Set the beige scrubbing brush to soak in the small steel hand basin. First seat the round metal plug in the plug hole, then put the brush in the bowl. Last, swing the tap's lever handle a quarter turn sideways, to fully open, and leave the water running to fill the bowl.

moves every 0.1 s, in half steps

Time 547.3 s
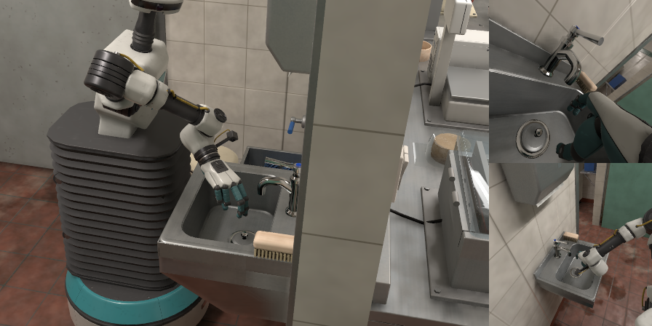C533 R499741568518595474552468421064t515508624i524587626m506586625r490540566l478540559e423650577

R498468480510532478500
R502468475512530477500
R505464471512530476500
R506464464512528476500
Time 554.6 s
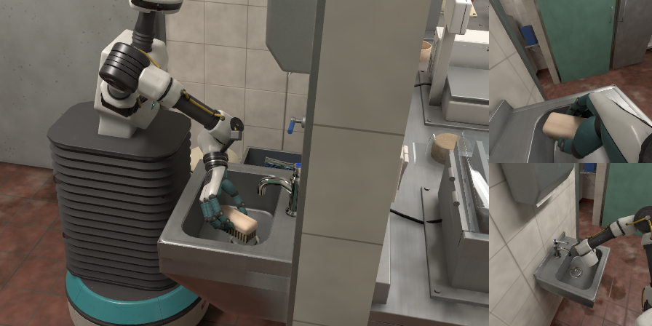C533 R499737549558569458438504421043t516517624i521574625m504575625r487575622l473573609e435648581

R493606507
R499586506
R499566504500500498500
R501544504
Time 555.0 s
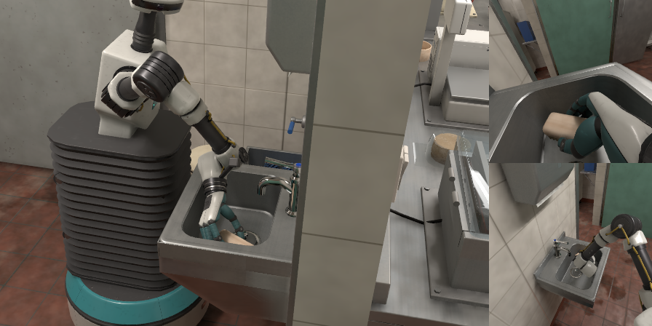C533 R499756549558569457438504422043t516517624i521574625m504575625r487575622l473573609e453654584

R498528502t499521496i499489498r501497500l499499500
R498510502
hold
hold
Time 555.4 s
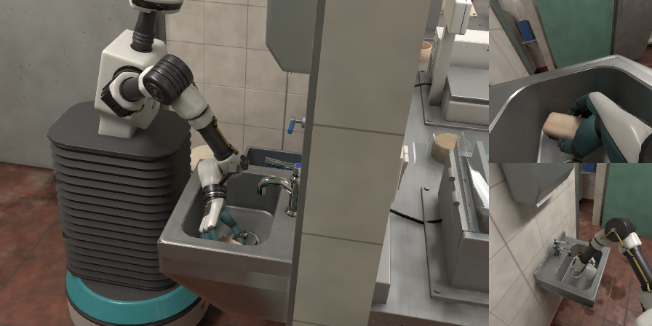C533 R499759549559568457438504421043t516517624i521574625m504575625r488575622l472572609e457656586

R498500502t499516497i500492499m500496499r500498499
Rt499506500i500497500m500499500r500499500
Rt500499500i500501500m500501500r500501500l500501500
Rt500497500i500503500m500503500r500503500l500504500
Rt500495500i500505500m500505500r500506500l500506500
Rt499489500i500513500m500512500r500513500l500517500
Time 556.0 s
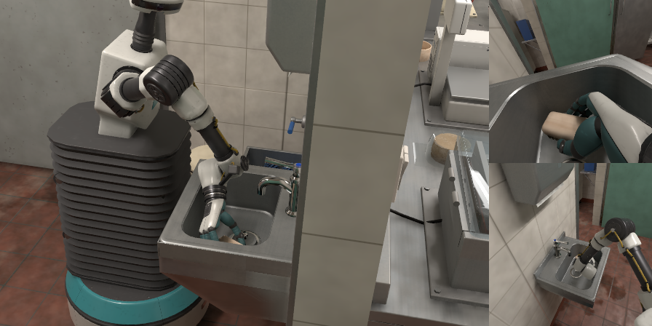C533 R499760549559569457438504422050t516513625i521577626m504578625r487578622l472576609e457657586

Rt499492500i500510500m500510500
Rm500506500r500507500l501509499
Rt500500499
Rt500501500
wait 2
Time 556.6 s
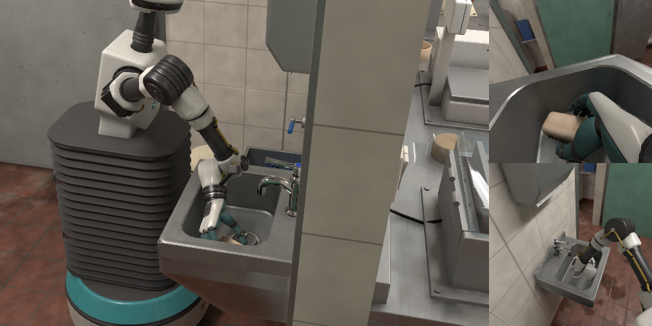C533 R499760549559569457438504421066t515506625i521587626m504587625r487588622l473590609e457656586

R498486502
R498474502
R500454502500498500500
R501438504502496500500
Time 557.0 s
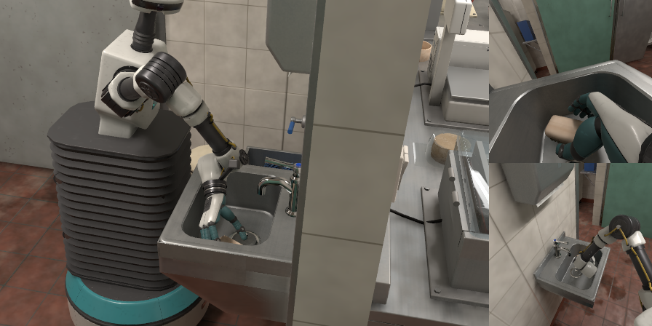C533 R499754550559569458439504421066t515507625i521587626m504587625r487588622l473590609e453654584

R504424509504492499500
R503420518504490499500t500505500i500495500m500494500r500495500l500495500
R502416532502484500500t500500499i499500500m500499500r500494500l500494500
R501416551500478502500t500506500i500497500m500498500r500494500l500495500
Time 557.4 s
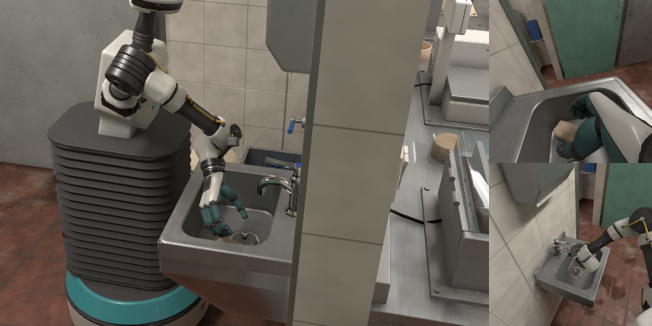C533 R500739554562570465446506416061t515509624i521585626m504585626r487584622l473584609e436648581

R504418566498472502500t500503500i500496500m500495500l500497500
R511420571494468501500t500505500i500491500m500495500r500495500l500495500
R527416562492466499500t500504500i500496500m500495500r500495500
R541414546493466497500t500504500i500495500m500495500
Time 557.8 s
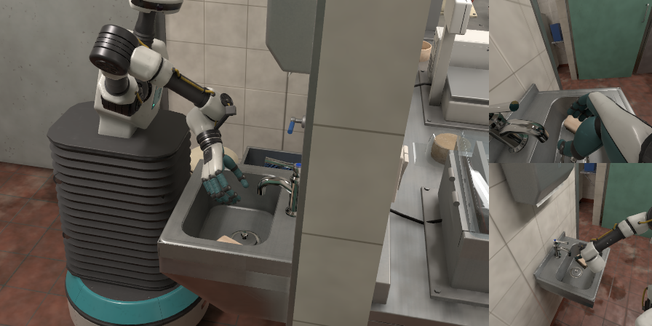C533 R504723567568570476465502406050t515514624i521579626m504579626r487578622l473579609e426639587

R557414522495468497500t500499500i500499500m500499500
R565418501497472496500t500507499i500494499m500498499
R565424486499476496500t500502500i500499500m500499500
R558436484499482494500t500507499i500496499m500497499
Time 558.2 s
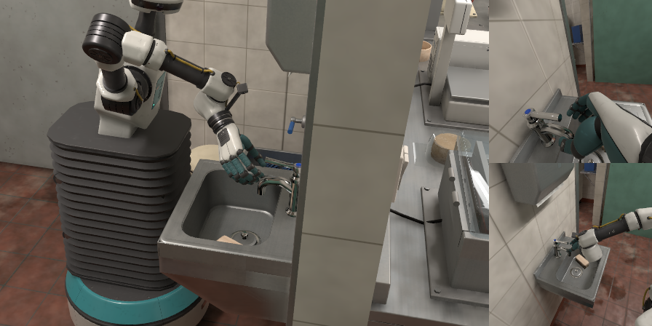C533 R517708567572568488483501402043t515518624i521575625m504577625r487577622l473579609e421634592

R542454486499488496500t500499500i500502500m500499500
R527470493500492498500
R512482498
hold
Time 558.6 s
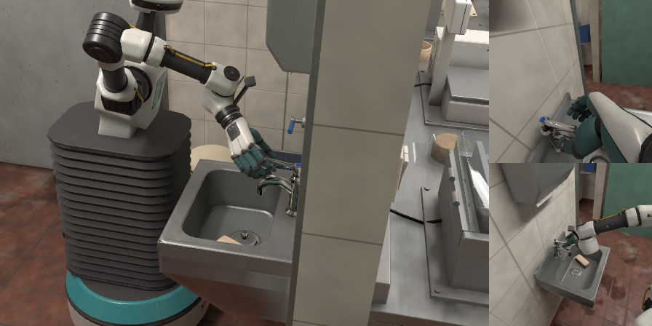C533 R522703565574567492487501401044t515517624i521576625m504576625r487577622l473579609e421633593

R498496502500500498500
hold
hold
hold
R497498494
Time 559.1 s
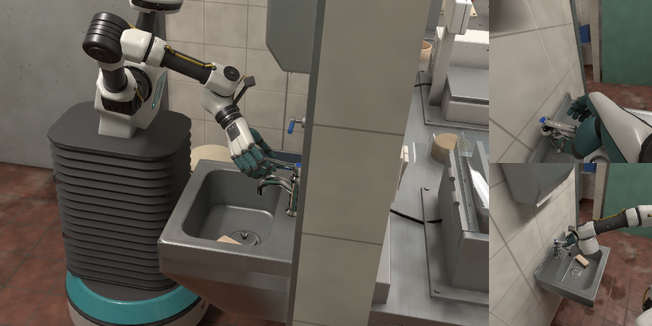C533 R522703565574567492487501401044t515517624i521576625m504576625r487577622l473579609e421633593

R496498487498498502500
R495496472500494500500
R493494463500490498500
R496496454500488498500
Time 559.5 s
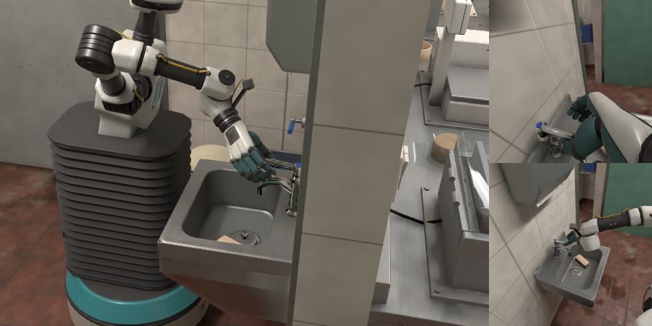C533 R521703561574567494491501400047t515514624i521576625m504576625r487577622l473579609e415641585

R499496449500486498500t500503500
R509496448499484496500t501505500
R517496448499482496500t501506500
R527496448499482496500t501507500
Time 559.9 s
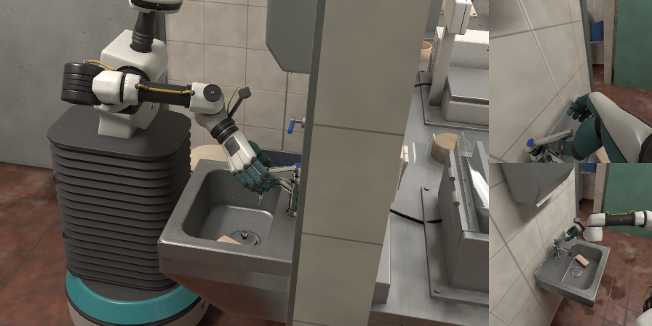C533 R523703550576565503502501400047t514514624i521576625m504576625r487577622l473579609e408657573

R536494453499480496500t501507500
R538494463499484496500
R534494474499488496500t502506500
R524494486500492498500t502506500
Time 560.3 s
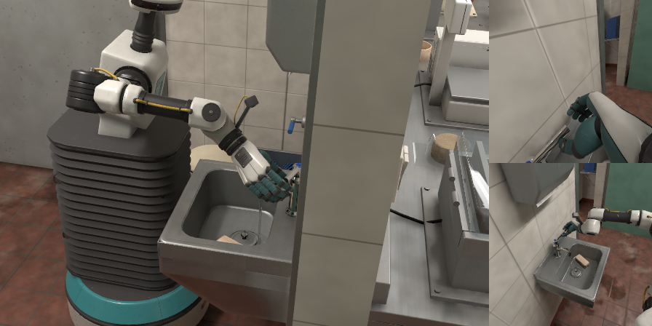C533 R530703542576564512514501401045t514516625i521576625m504576625r487577622l473579609e412658572

R515494491500494498500
R508494497
Rt503505499
Rt505506499
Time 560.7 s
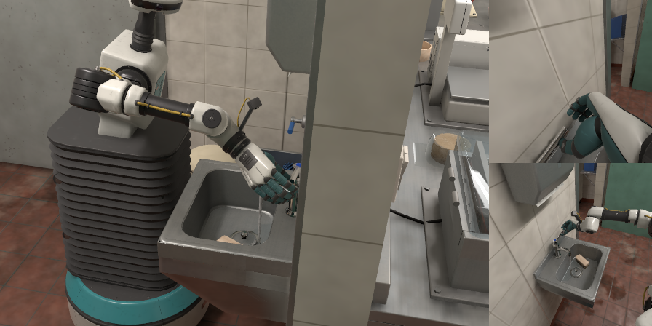C533 R532702541576563514517501401045t512516625i521576625m504576625r487577622l473579609e414658572

hold
Rt506507499
hold
Rt507508500
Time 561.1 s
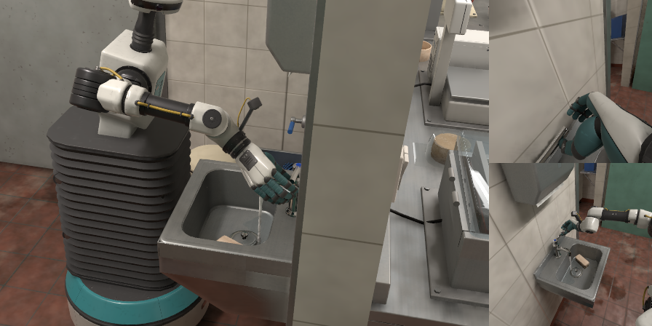C533 R532702541576563514517501401045t513516624i521576625m504576625r487577622l473579609e414658572

hold
R497494505t508508500
R489492508t508509499
R478486512500508500500t508495500i500512500m500513500r500512500l500511500
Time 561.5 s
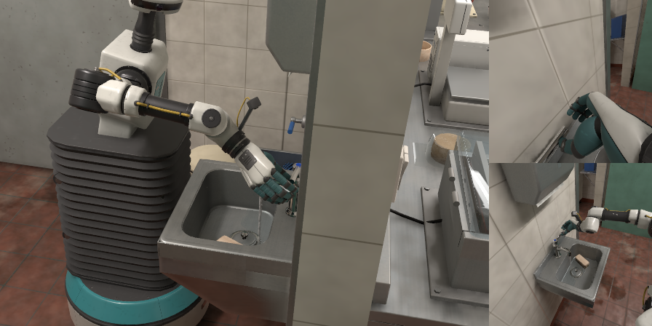C533 R531702541576563514517501401043t515518624i521576625m504576625r487577622l473579609e413659572

R463478519500514502500t507486500i500516500m500516500r500515500l500514499
R450470527501520504500t501482500m500514500r500513499
R441462533501526504500t496488500r500506499l500505498
R435458536499528504500t494495500
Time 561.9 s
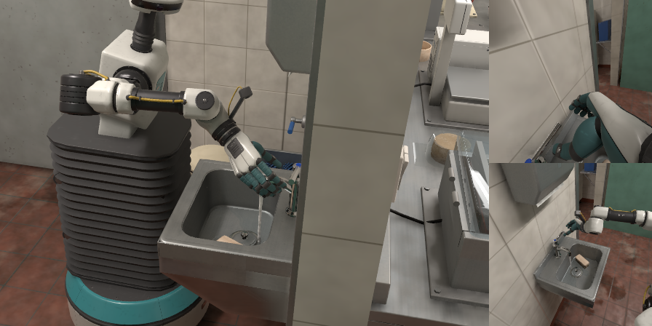C533 R523697545576565505505502400074t520503624i521592625m504592625r487592622l473592608e406660572

R430452541499526506500
R430448541501520504500
R432448539501514504500t499500500
R443458533500508502500
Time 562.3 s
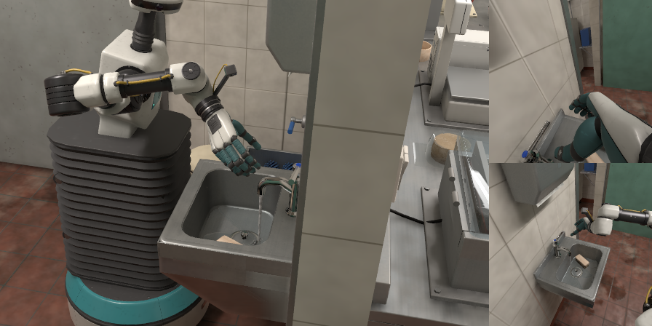C533 R509688552575566493490501401076t515502625i521592625m504592625r487593621l473592608e397663572

R458468524500506502500
R477480516
hold
hold
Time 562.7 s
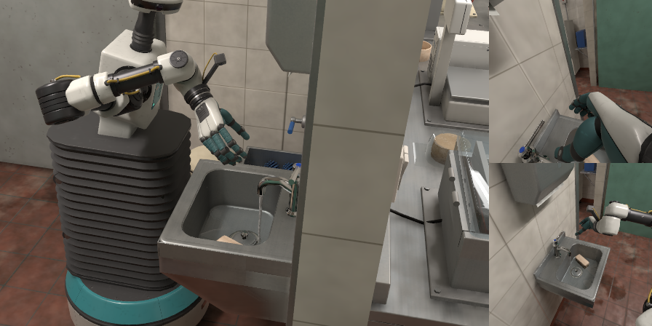C533 R503684554574567491487501401076t515501625i521592625m504592625r487593621l473592608e394666572

hold
hold
hold
hold
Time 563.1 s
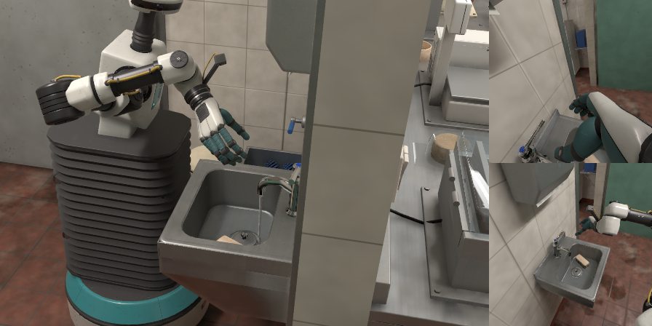C533 R503684554574567491487501401076t515501625i521592625m504592625r487593621l473592608e394666572

hold
R501494504
hold
R501494504
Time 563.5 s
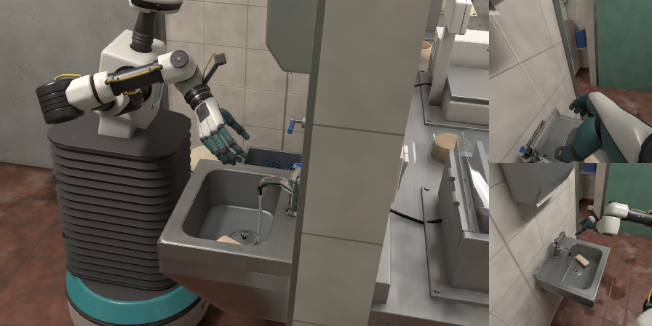C533 R503684554574567492487501401076t515501625i521592625m504592625r487593621l473592608e394665572

hold
hold
hold
hold
